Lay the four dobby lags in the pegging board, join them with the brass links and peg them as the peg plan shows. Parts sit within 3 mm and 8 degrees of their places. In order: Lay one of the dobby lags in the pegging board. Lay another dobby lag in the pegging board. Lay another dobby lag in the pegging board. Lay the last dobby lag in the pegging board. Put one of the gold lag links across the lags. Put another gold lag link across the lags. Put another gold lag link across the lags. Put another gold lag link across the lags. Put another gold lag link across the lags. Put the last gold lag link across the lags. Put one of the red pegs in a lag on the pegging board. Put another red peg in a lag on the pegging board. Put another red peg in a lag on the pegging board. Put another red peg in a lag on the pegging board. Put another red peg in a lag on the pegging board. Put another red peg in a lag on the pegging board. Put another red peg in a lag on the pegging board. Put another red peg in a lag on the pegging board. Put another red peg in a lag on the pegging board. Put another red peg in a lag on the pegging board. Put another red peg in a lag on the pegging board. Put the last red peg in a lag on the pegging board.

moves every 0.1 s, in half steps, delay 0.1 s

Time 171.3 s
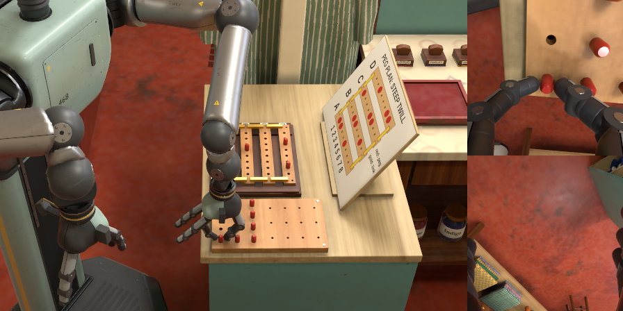C542 R434754455500600500544500590126t500425645i523574647m500574647r477574647e361676451 L492818531497600499600503502010t500516645i523397629m500488647r477402633e500705594

Lt500499499m500503499
L500496503t500498498i500503503m500505497r500497498
L499486501i500506505r500499499
L500472503t500496499m500506498
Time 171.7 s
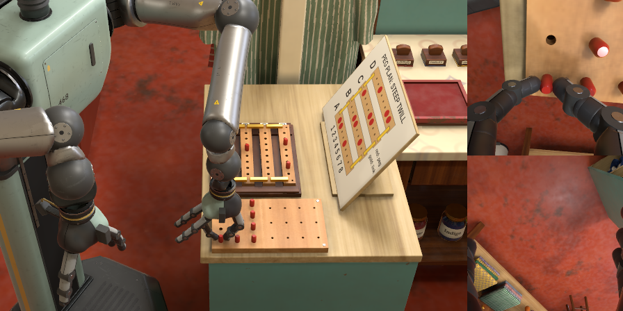C542 R434754455500600500544500590126t500425645i523574647m500574647r477574647e361676451 L492817531497600499600503502009t500516645i523399631m500489646r477401632e500705595

L502460507i500503503r500501501
L508454515i500504503r500503503
L528466540e508472532
L552486568i500502502r500501501
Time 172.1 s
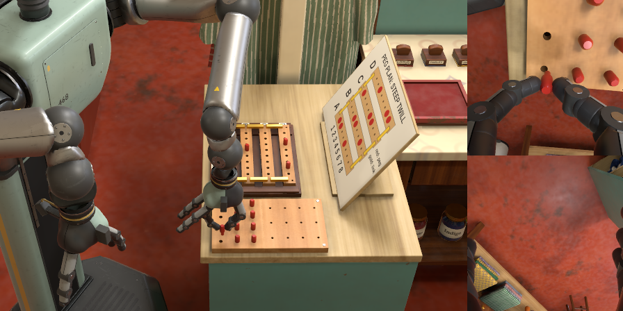C542 R434754455500600501544500590126t500425645i523574647m500574647r477574647e361676451 L495809535497600499600503502008t500515645i523405635m500489647r477403634e501699600

L563496584i500502501
L571498594
L571498594501500501500i500500499
L568498588i500501500e515508575
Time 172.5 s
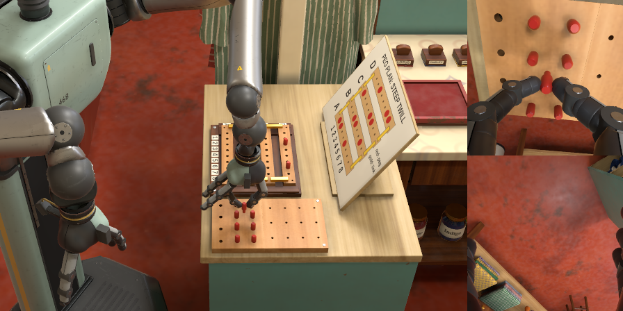C542 R434754455500600500544500590126t500425645i523574647m500574647r477574647e361676451 L511809554496600499600504502008t500515645i523407636m500489647r477403634e506697618

L566498587e512512577
L568500588e509520578
L569498590e505520573
L566500587e502520568
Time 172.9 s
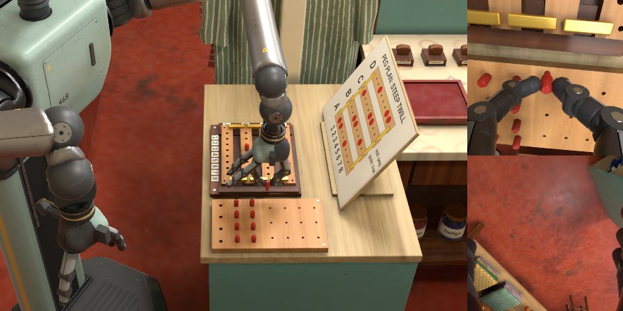C542 R434754455500600501544500590126t500425645i523574647m500574647r477574647e360676451 L526808574496600500600504502008t500515645i523407636m500489647r477403634e508700636

L555500573e500522552
L543502560
L528508537
L518514522
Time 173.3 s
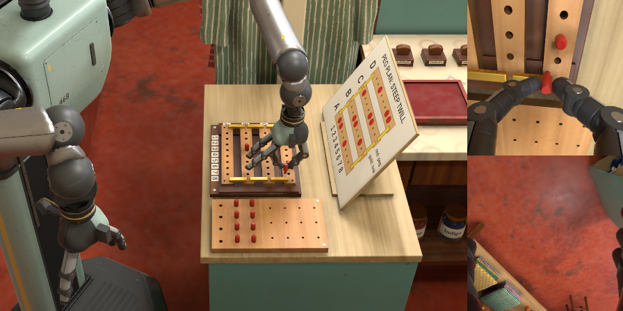C542 R434754455500600500544500590126t500425645i523574647m500574647r477574647e360676451 L536810587496600500600504502008t500515645i523407636m500489647r477403634e508703646

L506512511
hold
hold
hold
hold
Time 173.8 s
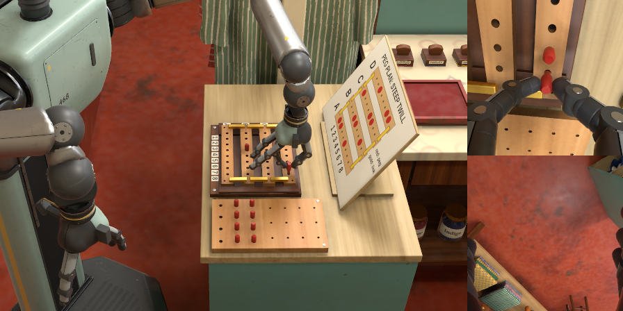C542 R434754455500600500544500590126t500425645i523574647m500574647r477574647e360676451 L537811588497600500600503502008t500515645i523407636m500489647r477403634e508704646

hold
L499498499
hold
L497498500
hold
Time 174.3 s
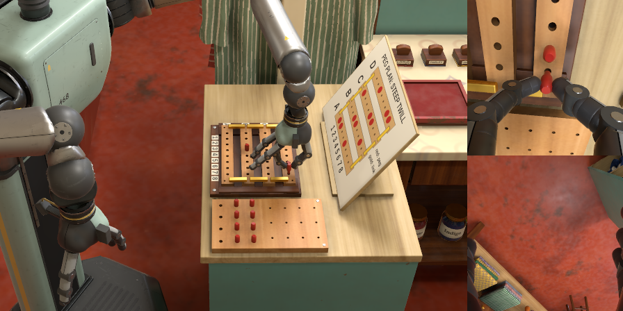C542 R434754455500600500544500590126t500425645i523574647m500574647r477574647e360676451 L537811588496600500600504502008t500515645i523407636m500489647r477403634e508704646

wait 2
L500500503499500501500
L500502503497500503500
L500504503
L499504501
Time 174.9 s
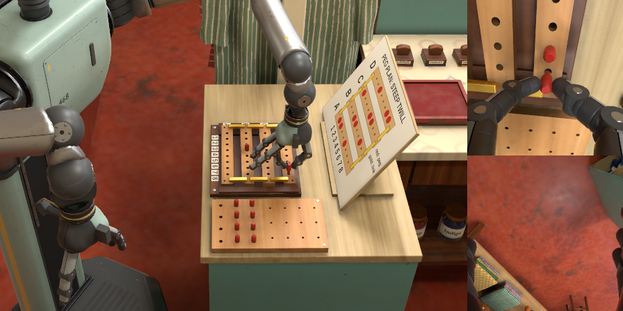C542 R434754455500600500544500590126t500425645i523574647m500574647r477574647e360676451 L537812588495600499600505502008t500515645i523407636m500489647r477403634e508705646

L499504501
L499504501
hold
hold
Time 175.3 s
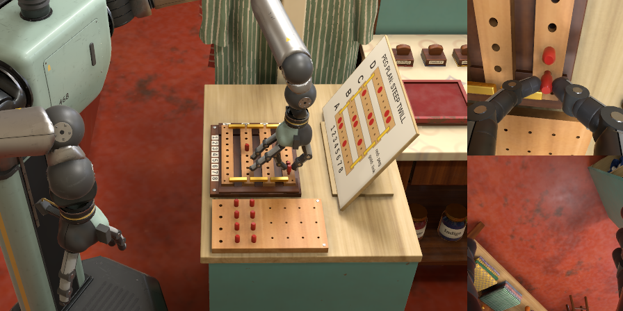C542 R434754455500600500544500590126t500425645i523574647m500574647r477574647e360676451 L537813588495600499600505502008t500515645i523407636m500489647r477403634e508706646

hold
L499504501
L499508501t500497499m500504499
L497510503t500499500m500502500
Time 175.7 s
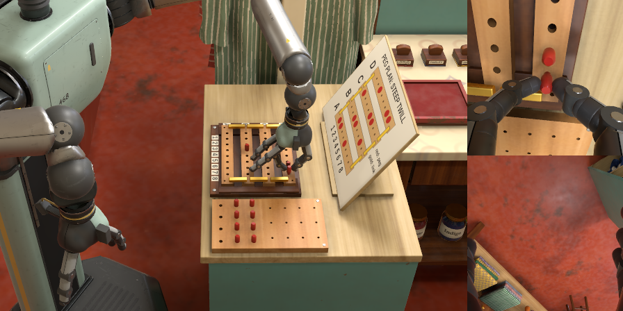C542 R434754455500600500544500590126t500425645i523574647m500574647r477574647e360676451 L537814588495600499600505502008t500515645i523407636m500489647r477403634e508706646

L499510501497500500500t500501500m500499500
L499506501
Lt500501500
Lt500502500m500499500
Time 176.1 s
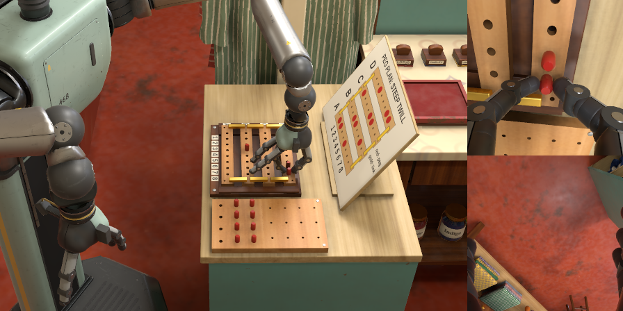C542 R434754455500600500544500590126t500425645i523574647m500574647r477574647e360676451 L537815588495600498600505502011t500516645i523407636m500487647r477403634e508707646

L499498501t500504500m500497500
Lt500506500i500497498m500493500r500498499
L497494500t500504499i500494496m500494499r500497497
L490476496i500492494r500496496
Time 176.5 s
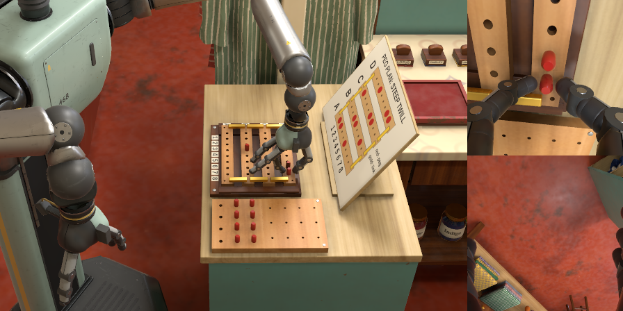C542 R434754455500600500544500590126t500425645i523574647m500574647r477574647e360676451 L537815588495600498600505502020t500521645i523405635m500483647r477402633e508707646

L477462487
L447472463501500499500i500495496r500497498
L416488440t500499500r500495495
L403498428501500499500r500496496e505496447
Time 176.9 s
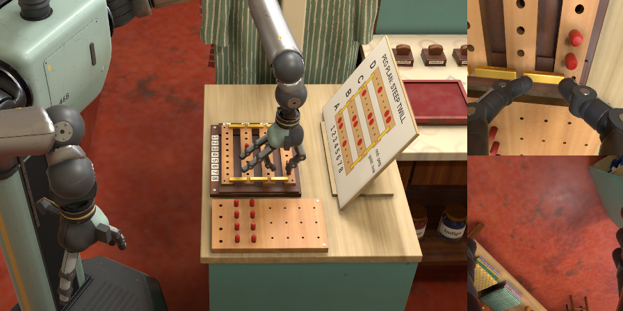C542 R434754455500600500544500590126t500425645i523574647m500574647r477574647e360676451 L526810579496600498600504502022t500521645i523398629m500481646r477401632e508705644

L403500428r500496497
L405500432501500499500
L419504443
L441514461
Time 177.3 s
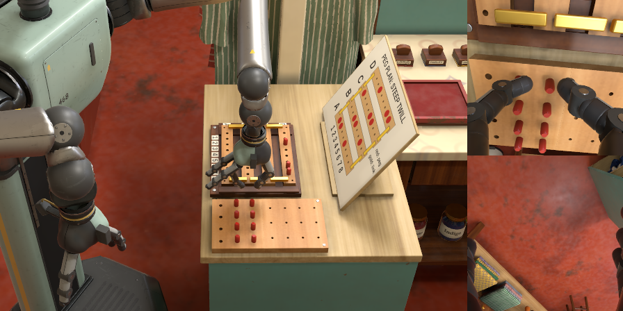C542 R434754455500600500544500590126t500425645i523574647m500574647r477574647e361676451 L506810564497600500600503502022t500520645i523397629m500481646r477397629e509705631

L465522478500500500500
L484516493
hold
hold
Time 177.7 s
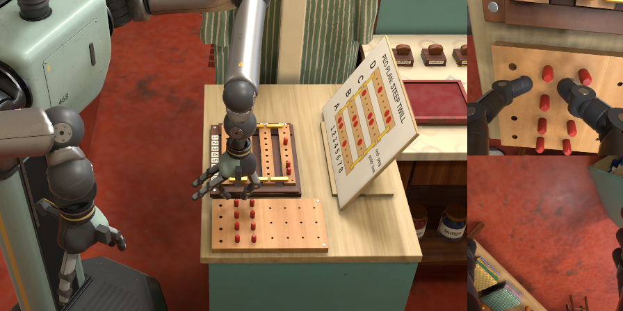C542 R434754455500600500544500590126t500425645i523574647m500574647r477574647e361676451 L502814561497600500600503503022t500520645i523397629m500481646r477397629e509707626

hold
L499498501
hold
L499504501
L500512503
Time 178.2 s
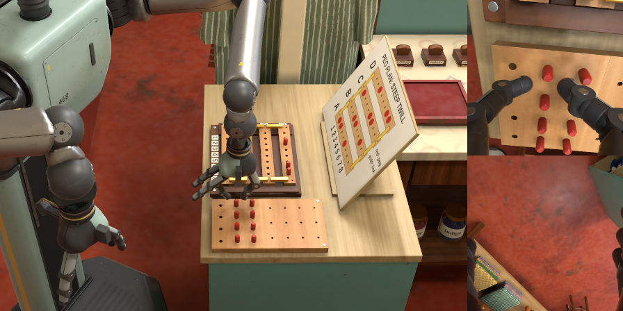C542 R434754455500600500544500590126t500425645i523574647m500574647r477574647e360676451 L502814561497600500600503502022t500520645i523397629m500481646r477397629e509708626

L499518504t500497500m500503500
L499520504t500496500m500505500
L500514503t500496500
Lt500496500m500505500
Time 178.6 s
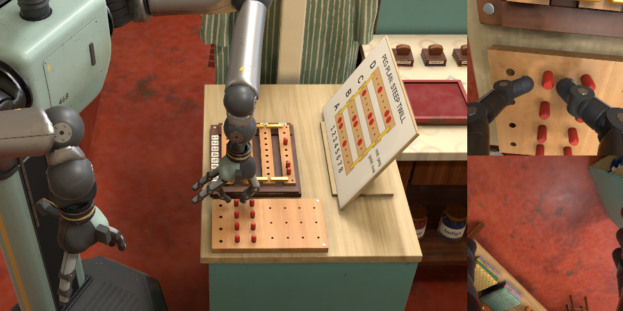C542 R434754455500600500544500590126t500425645i523574647m500574647r477574647e360676451 L502818561497600500600503503016t500518645i523397629m500484647r477397629e509710626

L499500501t500496500m500505500
Lt500496500m500505500
Lt500498500m500505500
Lt500498499i500502502m500504498r500502502
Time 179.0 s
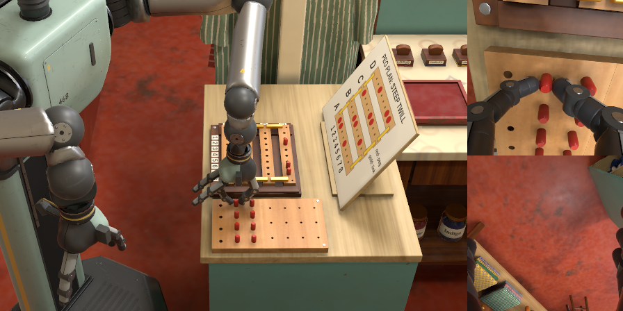C542 R434754455500600500544500590126t500425645i523574647m500574647r477574647e360676451 L502818561497600500600503502009t500515645i523397629m500488647r477397629e509710626

L499492501i500505504r500505504
L499478501i500506505e499482501
L500464506i500506505r500504503
L500456508i500505504m500503499r500505504
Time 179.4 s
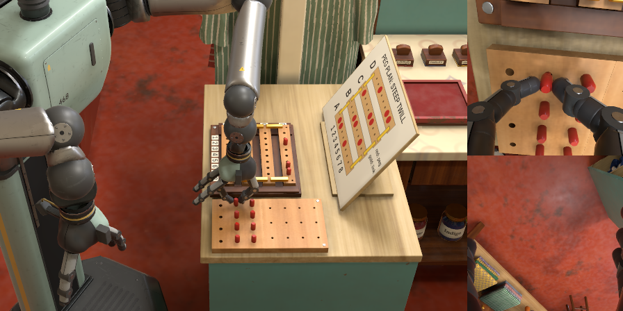C542 R434754455500600500544500590126t500425645i523574647m500574647r477574647e360676451 L502815561497600500600503502009t500515645i523402633m500488646r477402633e509707627

L508460529
L519476567
L528492595
L532498607e490494595
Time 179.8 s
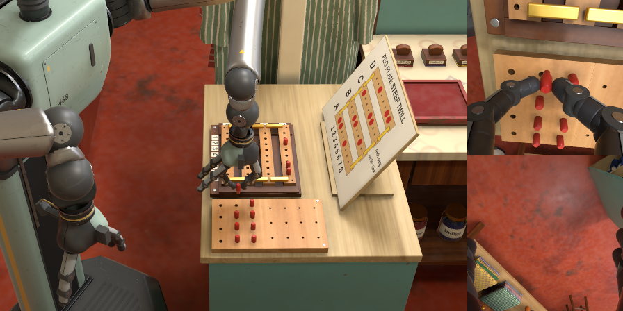C542 R434754455500600501544500590126t500425645i523574647m500574647r477574647e360676451 L505808571497600500600503502009t500515645i523406636m500488646r477406636e508704640

L532498609e483494597
L532498609e477500597
L533498608501500501500e473504593
L532500609e469506589
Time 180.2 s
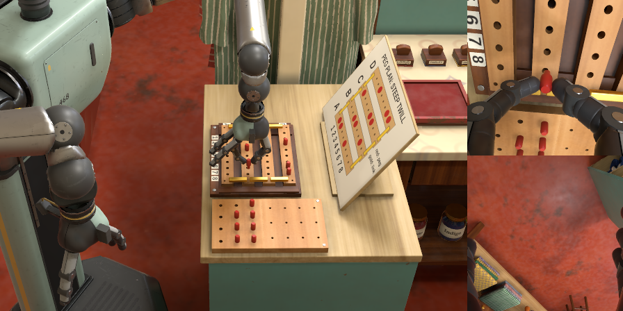C542 R434754455500600500544500590126t500425645i523574647m500574647r477574647e360676451 L512808594497600499600503502009t500515645i523406636m500488646r477406636e503703663

L532500609e463510589
L533498608e460512580
L528500598e462514566
L524500580e468508552
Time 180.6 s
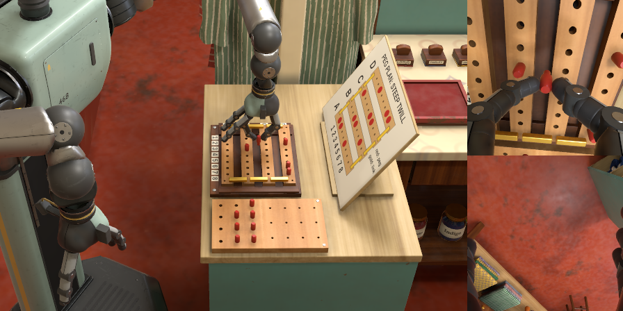C542 R434754455500600500544500590126t500425645i523574647m500574647r477574647e361676451 L520808618496600500600504502009t500515645i523406636m500488646r477406636e494706681

L514506555
L510512534
L505514518
hold
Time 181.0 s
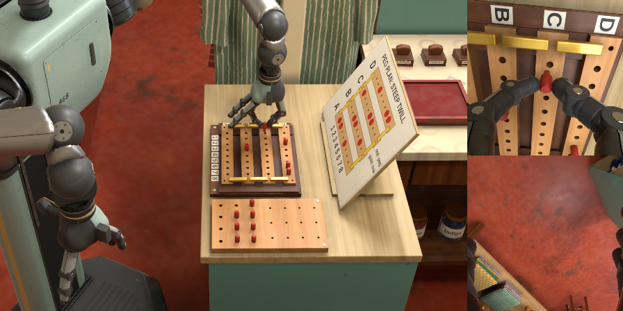C542 R434754455500600500544500590126t500425645i523574647m500574647r477574647e361676451 L523810629496600500600504502009t500515645i523406636m500488646r477406636e490708686

L499500501
hold
hold
hold
L500502500499500501500
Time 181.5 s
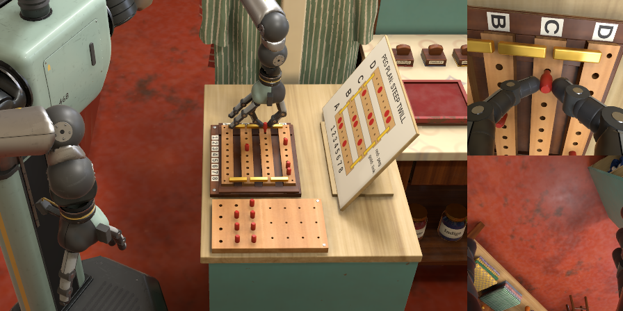C542 R434754455500600500544500590126t500425645i523574647m500574647r477574647e361676451 L523811630497600500600503502009t500515645i523406636m500488646r477406636e490708686

L500504500e501510501
L499504501e501514501
L497504500e501510501
L497506500
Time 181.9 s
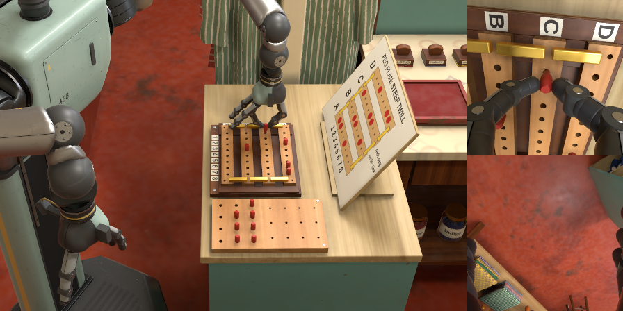C542 R434754455500600500544500590126t500425645i523574647m500574647r477574647e361676451 L523812630496600499600504503009t500515645i523406636m500488646r477406636e490710687

hold
hold
hold
L499504501497500500500
L499508501i500501501m500502499
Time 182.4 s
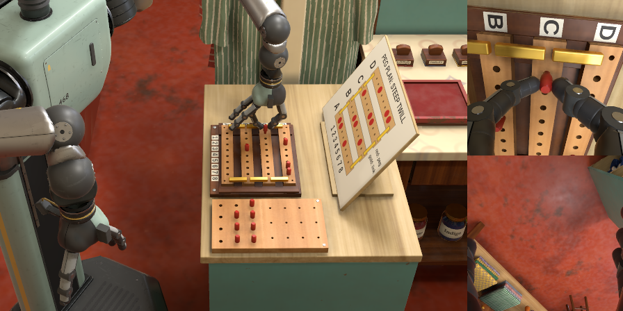C542 R434754455500600500544500590126t500425645i523574647m500574647r477574647e361676451 L523813629496600499600504502009t500515645i523406636m500488646r477406636e490711687

L499510501t500499500i500501500m500501500
L497510500t500501500i500500499m500499500
L497504500499500501500i500499499
Lt500502500m500499500
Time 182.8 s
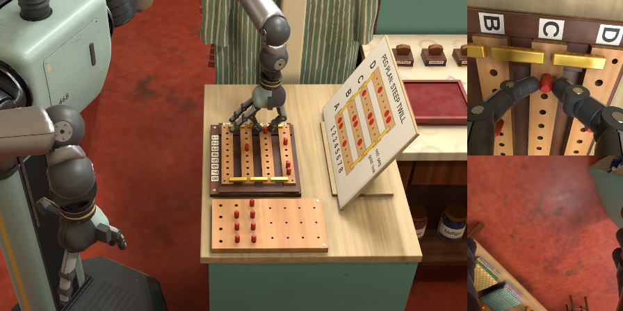C542 R434754455500600500544500590126t500425645i523574647m500574647r477574647e361676451 L523815629496600498600504502011t500515645i523407636m500487647r477406636e490712687

L499498501500500500500i500499500m500499500
Lt500503500m500497500
Lt500504500i500498498m500495500r500497498
L499496499i500495496r500494495
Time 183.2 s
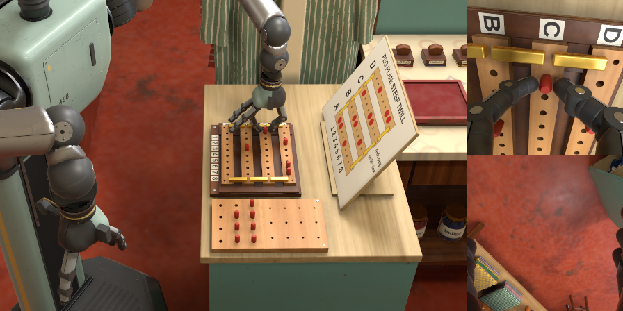C542 R434754455500600500544500590126t500425645i523574647m500574647r477574647e361676451 L523815630495600498600505502014t500518645i523405636m500485647r477406636e490712687

L497478492i500494495r500493495
L492460476i500494495r500495495
L481470441m500499500r500496497
L470490409501500499500r500498498
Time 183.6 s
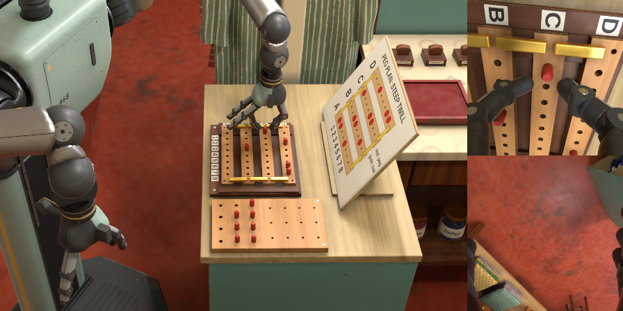C542 R434754455500600500544500590126t500425645i523574647m500574647r477574647e361676451 L522810626495600498600505502021t500520645i523399631m500482647r477400632e492709684

L467498389r500497498e552482409
L468498385i500499499r500496496
L467498384500500500500r500497497
L464498386
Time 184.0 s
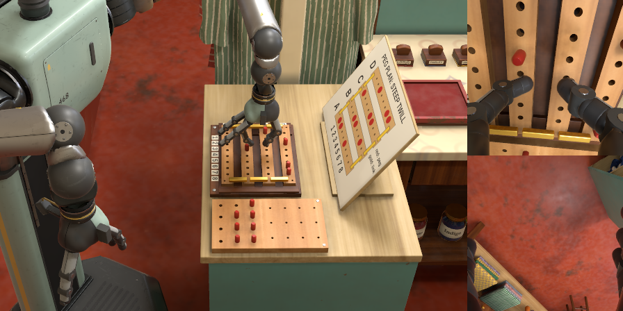C542 R434754455500600500544500590126t500425645i523574647m500574647r477574647e361676451 L516810601496600499600504502021t500520645i523398629m500481647r477398630e503707664

L465498385e531494389
L467498386499500499500
L468498388500500497500
L468498388
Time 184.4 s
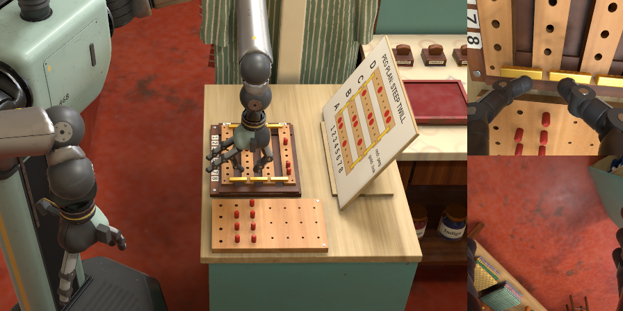C542 R434754455500600500544500590126t500425645i523574647m500574647r477574647e360676451 L509810576496600499600504503021t500520645i523398629m500481647r477397629e509706639

L470500398
L473504412
L481514441
L488522466
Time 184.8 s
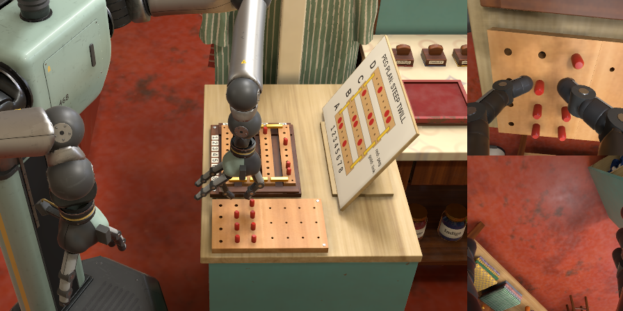C542 R434754455500600500544500590126t500425645i523574647m500574647r477574647e360676451 L503811554496600500600504503021t500520645i523397629m500481647r477397629e509709620

L495516487
hold
hold
hold
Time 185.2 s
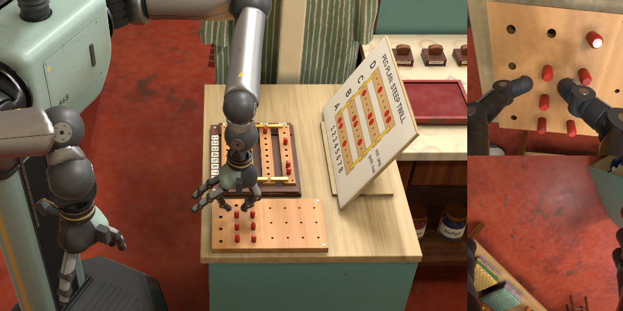C542 R434754455500600500544500590126t500425645i523574647m500574647r477574647e360676451 L502814551497600499600503503021t500520645i523397629m500481647r477397629e508710618

hold
hold
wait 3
L499508504
L499516504t500499500m500502500
